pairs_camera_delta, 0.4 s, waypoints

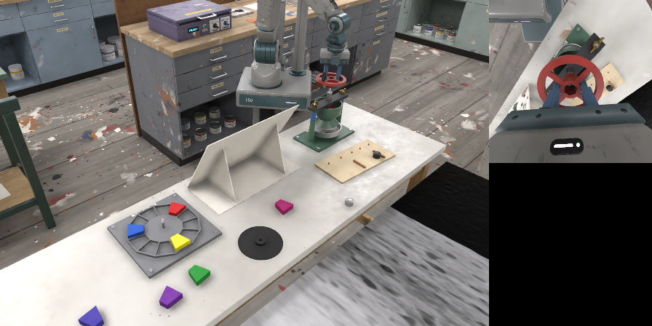R 355 -343 1656, -1 82 57, 100 4 -4, 38. Base. Camera 952, 0 -82 -58

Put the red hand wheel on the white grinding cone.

position x=+1 y=+15 z=+12 rotation rx=+0.5 ry=+0.9 rz=-1.2 grip=-10 | base forward=+0 left=+0 turn_left=+0.0
